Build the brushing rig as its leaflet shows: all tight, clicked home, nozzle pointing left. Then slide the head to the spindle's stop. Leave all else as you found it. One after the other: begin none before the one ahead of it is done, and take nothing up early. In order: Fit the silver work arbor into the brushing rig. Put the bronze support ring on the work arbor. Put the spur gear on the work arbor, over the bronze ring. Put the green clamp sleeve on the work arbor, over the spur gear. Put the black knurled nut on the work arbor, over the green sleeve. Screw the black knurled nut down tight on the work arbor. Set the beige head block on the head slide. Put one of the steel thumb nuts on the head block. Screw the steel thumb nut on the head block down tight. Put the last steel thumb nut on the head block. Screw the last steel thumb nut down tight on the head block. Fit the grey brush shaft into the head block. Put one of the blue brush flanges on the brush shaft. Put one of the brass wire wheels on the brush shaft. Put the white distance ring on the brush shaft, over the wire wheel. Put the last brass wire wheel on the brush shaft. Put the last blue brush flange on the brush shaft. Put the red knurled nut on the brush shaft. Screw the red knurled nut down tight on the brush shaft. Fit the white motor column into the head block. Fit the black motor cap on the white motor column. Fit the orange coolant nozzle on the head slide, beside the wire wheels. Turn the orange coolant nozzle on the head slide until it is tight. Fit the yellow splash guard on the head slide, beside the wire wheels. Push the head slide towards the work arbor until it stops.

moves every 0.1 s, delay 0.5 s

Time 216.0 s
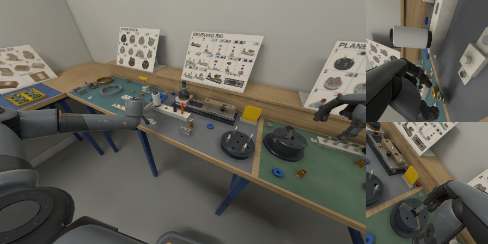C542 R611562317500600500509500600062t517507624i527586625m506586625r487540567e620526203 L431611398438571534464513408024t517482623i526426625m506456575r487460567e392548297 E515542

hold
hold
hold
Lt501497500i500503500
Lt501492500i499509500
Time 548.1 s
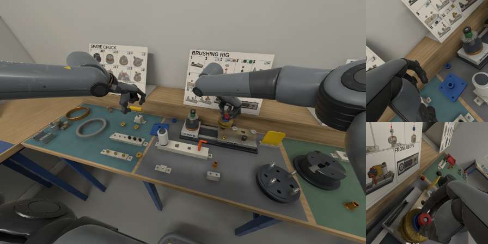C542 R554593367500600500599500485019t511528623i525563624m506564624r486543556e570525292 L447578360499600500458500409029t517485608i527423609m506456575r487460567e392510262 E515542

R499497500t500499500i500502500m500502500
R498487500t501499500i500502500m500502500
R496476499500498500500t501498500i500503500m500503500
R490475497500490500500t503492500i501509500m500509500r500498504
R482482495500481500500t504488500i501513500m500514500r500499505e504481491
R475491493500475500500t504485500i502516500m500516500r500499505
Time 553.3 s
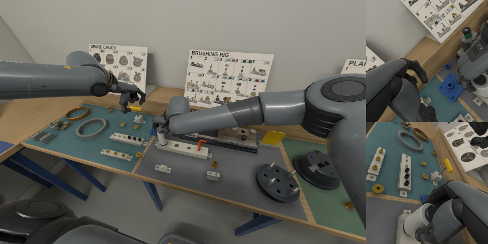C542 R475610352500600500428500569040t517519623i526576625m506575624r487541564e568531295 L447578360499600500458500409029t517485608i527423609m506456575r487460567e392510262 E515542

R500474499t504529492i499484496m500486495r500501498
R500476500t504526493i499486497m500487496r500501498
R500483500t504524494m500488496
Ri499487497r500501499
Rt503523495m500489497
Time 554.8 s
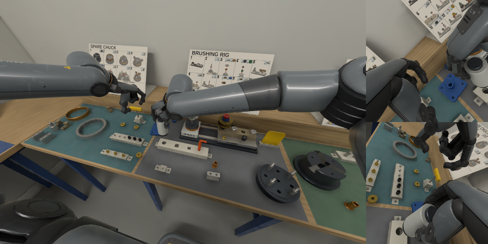C542 R477590352500600500428500569039t516519624i526575625m506574624r486543556e571522291 L447578360500600500458500409029t517485608i527423609m506456575r487460567e392510262 E515542

R551486504500503499500
R550486504499502500500
R551486504499502500500t503527493e525501480
R551486504500502500500e522500479
R551486504500503500500e521501479
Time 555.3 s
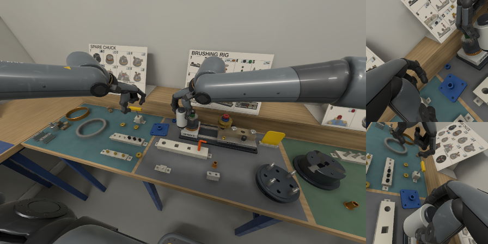C542 R498580354499600501430499572039t517519624i526575625m506574624r486543556e587518282 L447578360500600500458500409029t517485608i527423609m506456575r487460567e392510262 E515542

R550486504500503500500e518503481
R550485505500502499500e516503482
R551486505500502499500e514503483
R550485504500503500500e513503484
R550486504500503500500e511503486
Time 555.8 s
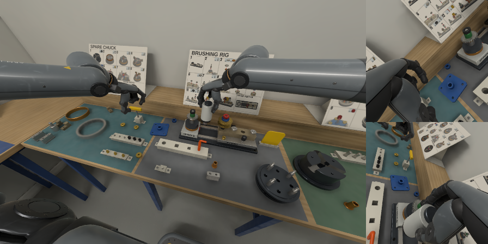C542 R529573357499600501434499575039t517519624i526575625m506574624r486543556e602518271 L447578360500600500458500409029t517485608i527423609m506456575r487460567e392510262 E515542

R551488504500503500500e509503488
R550494504500503500500e508505490
R542510503e507508493
R533528503e507512496
R518541501500501499500e506513499
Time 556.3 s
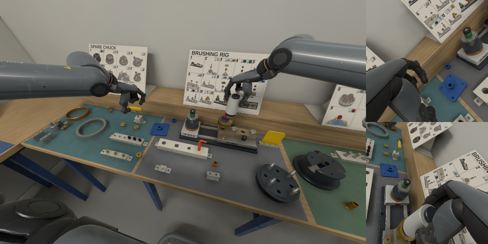C542 R556566360499600501438499578039t517519624i526575625m506574624r486543556e611520261 L447578360499600500458500409029t517485608i527423609m506456575r487460567e392510262 E515542

R506544500e505513500
R500537499e503511502
R499526499500500500500e502508502
R498512499e501504501
R499503499e500501500
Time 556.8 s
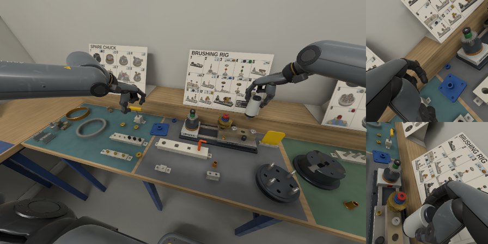C542 R577570362499600501440499580039t517519624i526575625m506574624r486543556e616524257 L447578360499600500458500409029t517485608i527423609m506456575r487460567e392510262 E515542

Re500500500
hold
hold
R498503497501500500500
R497507495
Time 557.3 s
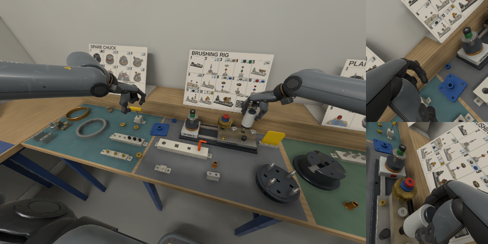C542 R579588362500600501441499581039t517519624i526575625m506574624r486543556e617530257 L447578360499600500458500409029t517485608i527423609m506456575r487460567e392510262 E515542

R498508495
R499506498
R499505500
R499504500
R500502499
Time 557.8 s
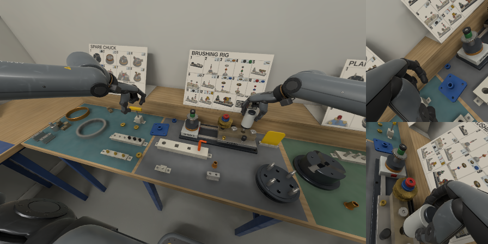C542 R579589362500600501441499581039t517519624i526575625m506574624r486543556e618530257 L447578360499600500458500409029t517485608i527423609m506456575r487460567e392510262 E515542

hold
hold
hold
hold
hold
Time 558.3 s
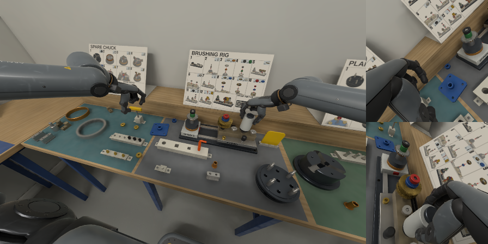C542 R578593361500600502441498581039t517519624i526575625m506574624r486543556e618531257 L447579360499600500458500409029t517485608i527423609m506456575r487460567e392510262 E515542

R499498499
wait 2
R499503499
R499508499
R499509499
R500506500
R500502499
R500500499
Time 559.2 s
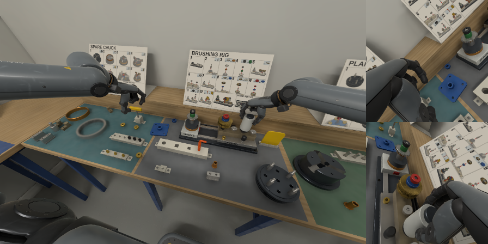C542 R578593361500600502441498581039t517519624i526575625m506574624r486543556e618531257 L447578360499600500458500409029t517485608i527423609m506456575r487460567e392510262 E515542

hold
hold
R499500499t502520496i499489498m500491498
Rt501507499i500496499m500497499
Rt500499500i500501500m500501500
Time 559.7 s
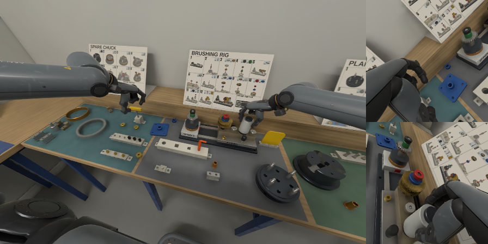C542 R578598360500600502441498581039t516519624i526575625m506574624r486543556e618533257 L447578360499600500458500409029t517485608i527423609m506456575r487460567e392510262 E515542

R500497499t500499500i500501500m500501500e499496499
R500486499t500499500i500502500m500502500e499493498
R501473500m500501500e499490496
R506464498500503500500t500496500i500504500m500503500r500500501
R512463496500507500500t501494500i500505500m500505500r500499505
R521478494500516500500t501495500m500504500r500497506
R530496492500526500500t500498500i500502500r500498507
R536509490500531500500r500499505
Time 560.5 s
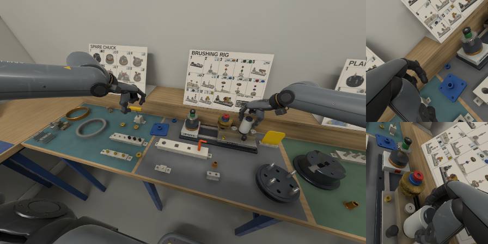C542 R578595360500600502441498581044t516516624i526576625m506577625r486543556e618531257 L447578360499600500458500409029t517485608i527423609m506456575r487460567e392510262 E515542

R538513489500532500500t500501500r500500504
R538514489500531500500e505500482
R538515489500532500500e504501486
R538514490500532500500r500500501e503502489
R538514490500531500500
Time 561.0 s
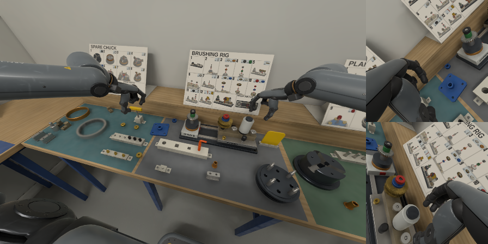C542 R585582359500600502456498590054t517511624i527581625m506582625r487540561e620527249 L447578360500600500458500409029t517485608i527423609m506456575r487460567e392510262 E515542

R539514490500531500500
R539515489500532500500
R539514489500532500500
R538514489500531500500
R538514490499531500500
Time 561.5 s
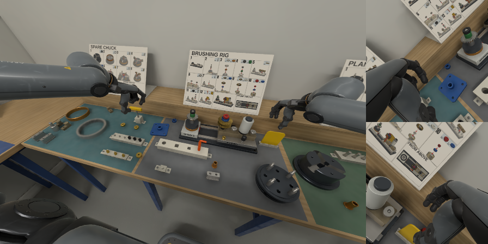C542 R605589353500600502514498599053t517512624i527582625m506582625r487540566e623527240 L447578360500600500458500409029t517485608i527423609m506456575r487460567e392510262 E515542

R538514490499532500500
R539514489500532500500e498504514
R538514489500531500500e497503516
R537514490499531500500e496506518
R535514490499531500500e495508521
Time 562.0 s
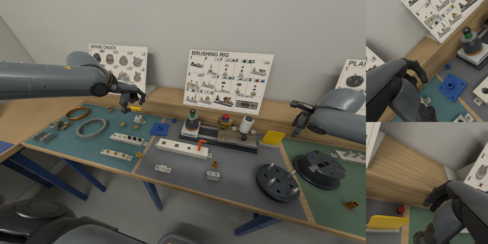C542 R628597347500600501571499571053t517512624i527582625m506582625r487540567e624530239 L447578360499600500458500409029t517485608i527423609m506456575r487460567e392510262 E515542

R531514492500530499500
R526515493500527499500
R520519494499517500500
R514520496
R508513497
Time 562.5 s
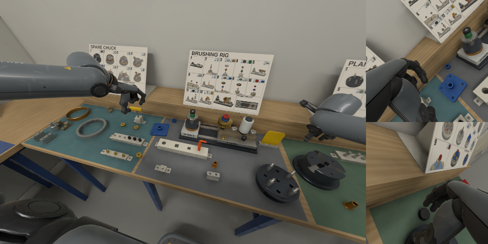C542 R649605341499600500598500519053t517512624i527582625m506582625r487540567e623533247 L447578360499600500458500409029t517485608i527423609m506456575r487460567e392510262 E515542

hold
hold
hold
hold
hold
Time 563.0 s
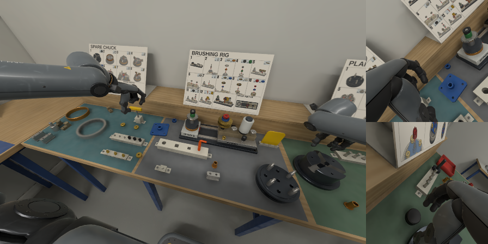C542 R662614337499600500598501481053t517512624i527582625m506582625r487540567e620539256 L447578360499600500458500409029t517485608i527423609m506456575r487460567e392510262 E515542

R500501501
hold
R500500501
hold
hold
hold
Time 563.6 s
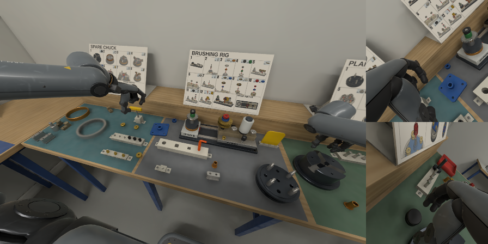C542 R663615337499600500598500482053t517512624i527582625m506582625r487540567e621539256 L447578360499600500458500409029t517485608i527423609m506456575r487460567e392510262 E515542

R506508499
R513516498500500499500
R516522498
R515523499
R509521499e497508506
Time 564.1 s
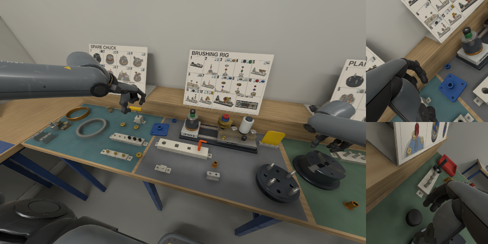C542 R663615338499600500598500482053t517512624i527582625m506582625r487540567e620540256 L447578360499600500458500409029t517485608i527423609m506456575r487460567e392510262 E515542

R503517500
R500513500
R499511499t500503500i500497500m500497500
R500506500t500508500i499492500m500491500
Rt500512500i499488500m500488500
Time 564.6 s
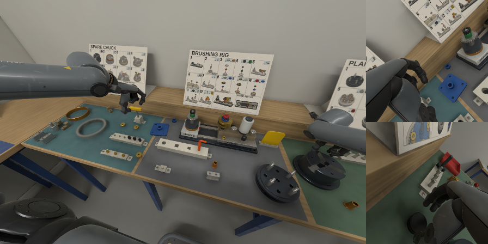C542 R669625337500600499598500482053t517512624i527582625m506582625r487540567e620544258 L447578360499600500458500409029t517485608i527423609m506456575r487460567e392510262 E515542

Rt500504500i500497500m500499500
Rt501506499i500498499m500498499r500500499
Rt501513498i500495499m500496498r500500497
Rt502521495i499490498m500490497
Rt502519496r500500497
